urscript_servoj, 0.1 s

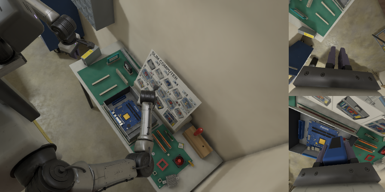R joints 40 22 -54 81 41 -84 -163, 558 -132 191, 13 7 -99, 45 -90 0, 42. L joints 119 52 -125 131 -84 70 6, 391 231 463, 0 0 -100, -91 -41 0, 12. Torso joints 605. Base. Camera 178 -395 1254, 35 27 -90, 72 -69 8
servoj([0.6988, 0.3836, -0.9471, 1.4119, 0.7228, -1.4614, -2.8478]) # right
rq_move(142) # right
servoj([2.0779, 0.9116, -2.1838, 2.2848, -1.4614, 1.2229, 0.1107]) # left
rq_move(223) # left
set_torso([0.605])
set_base([0.000, 0.000, 0.0000])

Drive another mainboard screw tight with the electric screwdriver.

servoj([0.6929, 0.3827, -0.9520, 1.4081, 0.7088, -1.4461, -2.8457]) # right
rq_move(168) # right
set_base([0.000, 0.000, -0.0001])
